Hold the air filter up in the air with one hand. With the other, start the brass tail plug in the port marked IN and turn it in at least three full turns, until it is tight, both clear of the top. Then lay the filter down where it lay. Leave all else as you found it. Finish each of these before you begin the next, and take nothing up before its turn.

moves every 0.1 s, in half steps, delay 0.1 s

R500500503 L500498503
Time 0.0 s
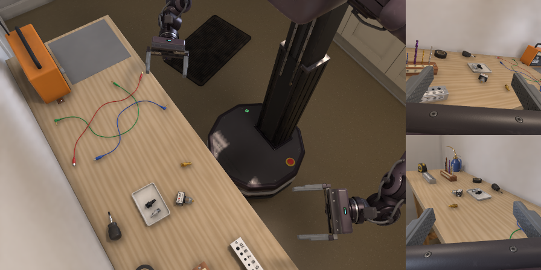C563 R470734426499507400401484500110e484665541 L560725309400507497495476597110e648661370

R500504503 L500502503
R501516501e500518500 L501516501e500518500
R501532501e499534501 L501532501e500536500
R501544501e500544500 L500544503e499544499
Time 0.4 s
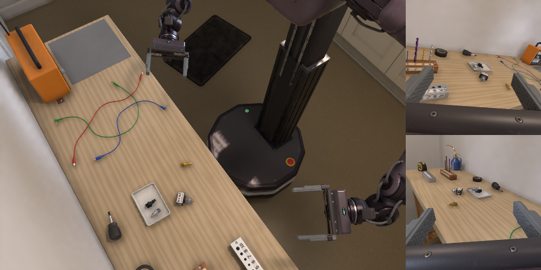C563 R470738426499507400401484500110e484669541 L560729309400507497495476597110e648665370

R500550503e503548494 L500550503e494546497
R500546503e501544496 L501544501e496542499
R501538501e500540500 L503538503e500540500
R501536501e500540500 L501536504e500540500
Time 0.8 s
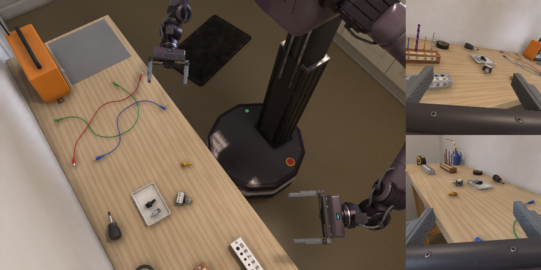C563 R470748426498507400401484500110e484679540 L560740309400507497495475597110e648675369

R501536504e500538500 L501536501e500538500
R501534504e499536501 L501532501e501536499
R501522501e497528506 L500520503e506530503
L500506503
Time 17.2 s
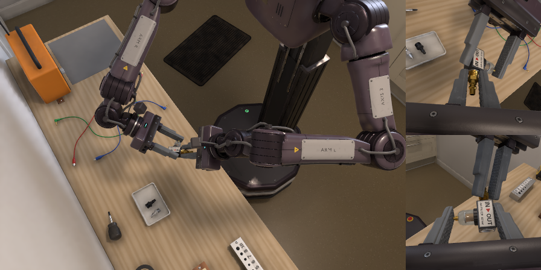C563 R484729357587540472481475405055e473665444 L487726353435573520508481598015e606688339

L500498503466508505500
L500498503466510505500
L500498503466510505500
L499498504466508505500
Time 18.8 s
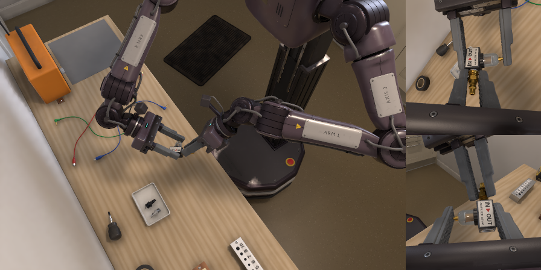C563 R485729357587540472481474405055e474665444 L488726353427566480525553581015e612685339

L504498504500500500514
hold
hold
L503498503
L500498503506498500500
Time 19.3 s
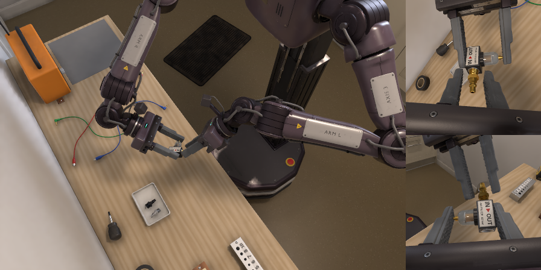C563 R484729357587540472481475405055e473665444 L488726353427566480525553581029e613684339

L499498501538492499500
L500498500572484499500
L503500500589480496500
L503500500595478496500
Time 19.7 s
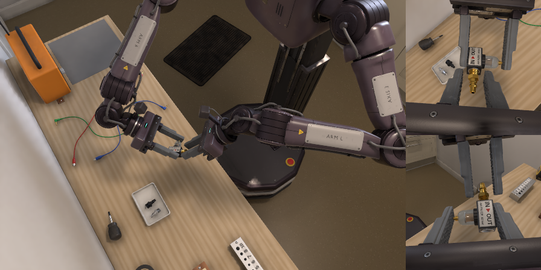C563 R484729357587540472481475405055e474665444 L488726353429570504515510598029e612684339

L501498501598474496500
L501498504598472496500e498530518
L501500504595472496500
L500500503593470495500
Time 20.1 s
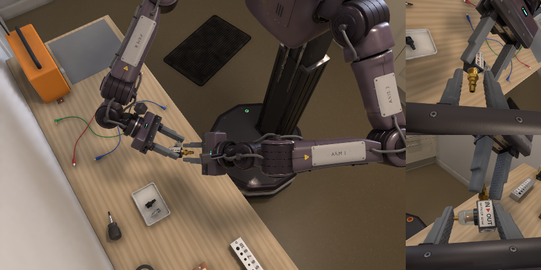C563 R484729357587540472481475405055e473665444 L488726353426556537495440580029e613689343

L500498503592468494500
L500500503592468494500
L500500503592466491500e498558555
L501500504592466488500
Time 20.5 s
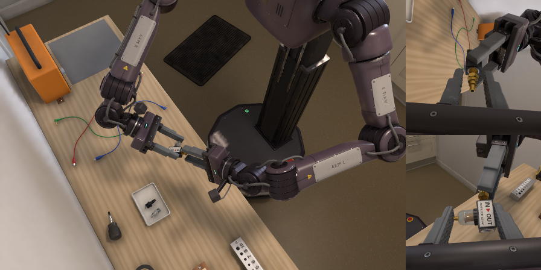C563 R484729357587540472481475405055e473665444 L488726352417528548477404516029e614700352

L501500504592466488500
L501500504592466485500
L500500506592468482500
L500500506591468481500
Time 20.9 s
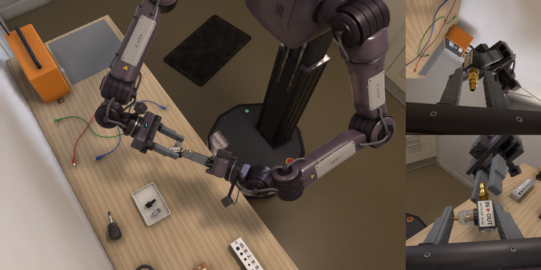C563 R484729357587540472481475405055e473665444 L488727353407506537472422443029e615711370

L499498504591468481500
L500498503591470478500e487532592
L501498504592474477500
L501498504593474478500
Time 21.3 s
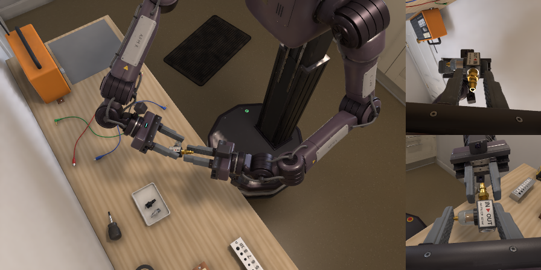C563 R484729357587540472481475405055e473665444 L488727353402503517482484403029e614718390

L500498503593476478500
L500498503593478478500
L500498503595480477500
L501498504596482478500
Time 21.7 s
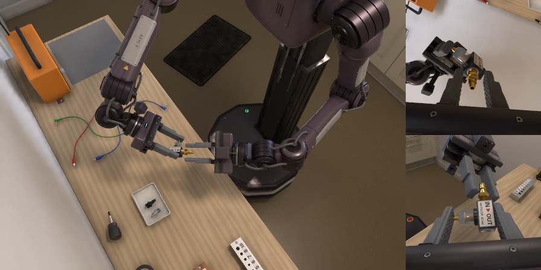C563 R484729357587540472481475405055e474665444 L488727353401513505503555416029e609720403

L500496503596482481500
L500496503595484482500
L500498503596486484500
L499498504598486485500e458506491
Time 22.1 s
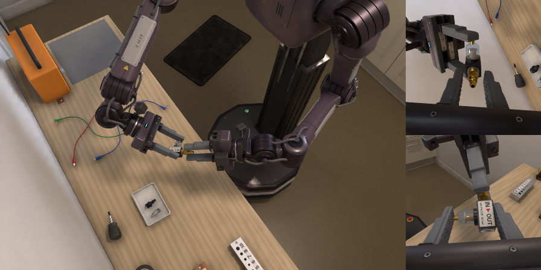C563 R485729357587540472481475405055e474665444 L488727353403523506521595477029e603721406

L500498503596486486500
L500498503595486488500
L500498503565490492500
L500498503525496497500
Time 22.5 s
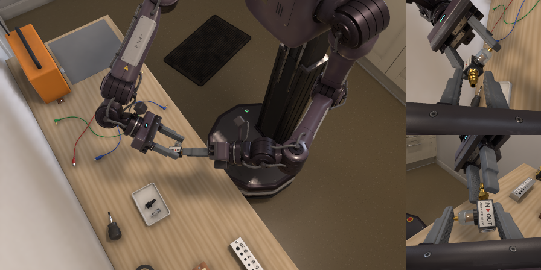C563 R484729357587540472481475405055e474665444 L488727353404525513528587541029e596722404

hold
hold
L501498501499500501472
hold
hold
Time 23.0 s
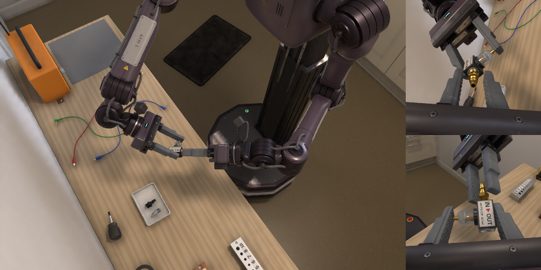C563 R484729357587540472481475405055e474665444 L488726353404524513527586542029e596722404

hold
L501498504
hold
L501498504484504501500
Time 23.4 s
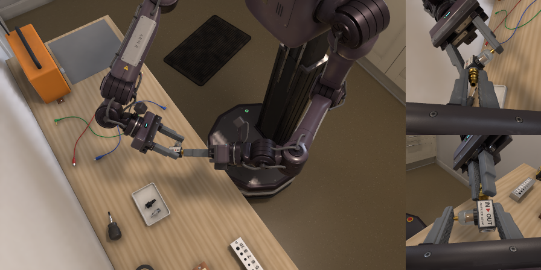C563 R484729357587540472481475405055e474665444 L488727353404524513527586542013e596722404

L500498503445514507500
L500498503411524512500
L501498504401526514500
L501498504400526512500e523496478
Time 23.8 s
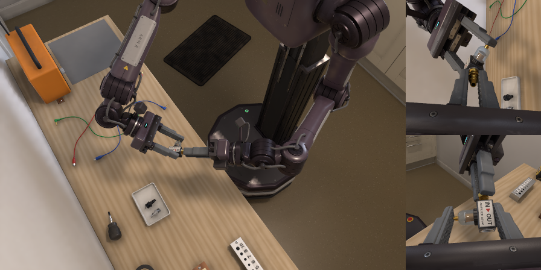C563 R484729357587540472481475405055e474665444 L488727353404524513524597494013e601721400

L501498504398526514500
L500500503399526515500
L500500503401526514500
L500500503400524512500
